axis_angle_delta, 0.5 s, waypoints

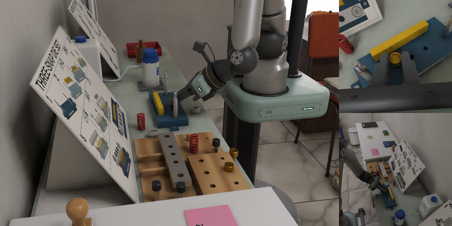R 209 -347 27, -40 -70 -59, -87 49 0, 18. Camera 1103 -512 421, -89 15 -43, 17 98 -1

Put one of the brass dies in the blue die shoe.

position: 0.0 0.2 -0.2; rotation: -0.92 0.37 -0.16 2.6; gripper: 0.0
